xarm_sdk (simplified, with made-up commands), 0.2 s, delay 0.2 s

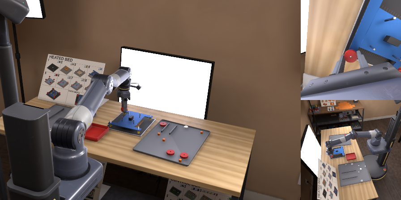R 746 83 50, 0 0 -100, -78 -63 0, 39. Base. Camera -966 -744 976, 85 33 -42, 37 -93 3
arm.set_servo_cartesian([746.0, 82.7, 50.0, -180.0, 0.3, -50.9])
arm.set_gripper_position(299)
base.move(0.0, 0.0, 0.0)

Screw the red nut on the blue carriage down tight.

arm.set_servo_cartesian([746.2, 82.8, 51.0, -180.0, -0.1, -99.5])
arm.set_gripper_position(222)
base.move(0.0, 0.1, 0.0)
